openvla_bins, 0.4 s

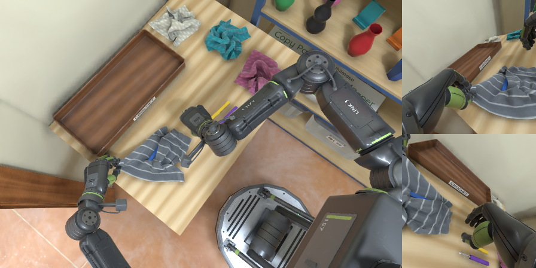R -26 -22 885, 3 16 99, -66 -74 14, 23, tips 15 28 124, 21 66 125, 4 66 125, -13 66 121, -27 68 109. L -262 102 863, 23 -8 97, 27 96 2, 0, tips 16 -44 122, 21 -57 125, 4 -54 124, -12 -52 122, -27 -54 109. Base. Camera 933, 1 -25 -97

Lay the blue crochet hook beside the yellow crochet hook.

86 159 122 116 125 146 63 128 128 128 128 128 128 128 128 128 128 128 128 128 128 128 128 128 128 128 128 128 0 128 128 128 128 128 128 128 128 128 128 128 128 128 128 128 128 128 128
